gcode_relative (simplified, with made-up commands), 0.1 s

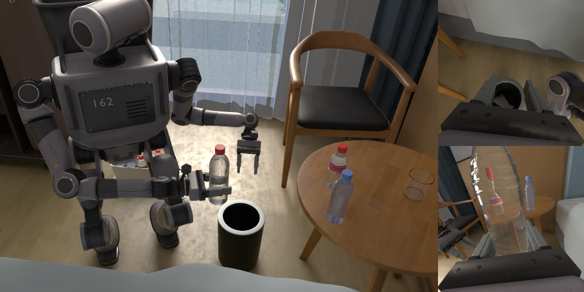R 381 280 692, 19 98 -4, 98 -19 0, 58. L 180 455 535, 68 -33 -66, -44 -90 0, 58. Camera 1227 -74 1533, -75 29 -60, 35 94 2

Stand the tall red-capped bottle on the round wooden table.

T1 G91 G1 X0.0 Y0.0 Z0.0 A0.0 B0.0 C0.0 S51.5
T2 G91 G1 X9.4 Y-8.1 Z20.3 A-0.2 B-0.2 C-1.9 S57.7
